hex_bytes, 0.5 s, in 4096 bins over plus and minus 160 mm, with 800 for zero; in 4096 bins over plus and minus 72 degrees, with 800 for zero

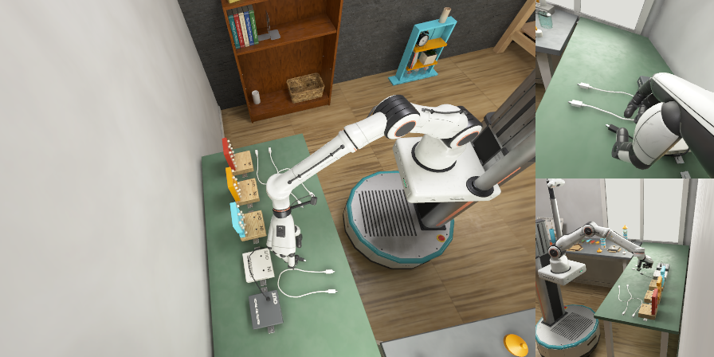R 0 977 236, 25 96 -11, -25 -5 -97, 12, tips 24 43 155, 25 90 157, 9 62 105, -14 57 94, -31 55 84. Base. Camera 1818, -10 86 50, 99 12 0

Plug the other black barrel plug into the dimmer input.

7EB7C28C07EA8D6913E9A800800800800800800800800800800800800800800800800800800
